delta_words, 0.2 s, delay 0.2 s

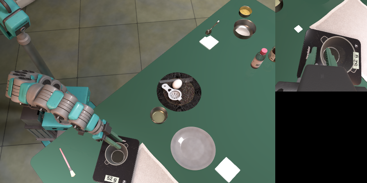R -127 1123 332, 55 81 -23, -15 -18 -97, 22. Camera 1945, -3 89 46, 100 4 0

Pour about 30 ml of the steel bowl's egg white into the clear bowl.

R left 6 up 22 away 4
